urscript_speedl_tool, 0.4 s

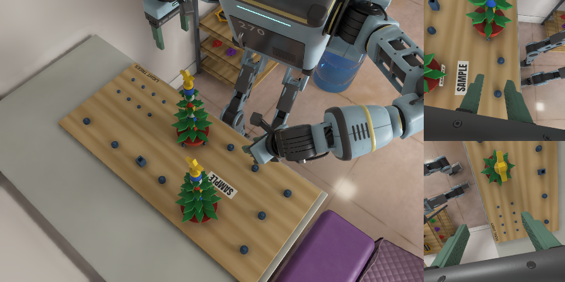R -104 607 670, 0 100 0, -66 0 -75, 79. L 107 802 453, -38 82 43, 77 1 64, 32. Base. Camera 1007, 0 86 50, 100 1 0

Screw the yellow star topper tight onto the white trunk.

speedl(in_tool([-0.079, -0.036, -0.008, 0.00, 0.00, 0.00]), a=5) # right
rq_move(71) # right
speedl(in_tool([0.000, 0.000, 0.000, 0.00, 0.00, 0.00]), a=5) # left
rq_move(181) # left
set_base([0.000, 0.000, 0.000])
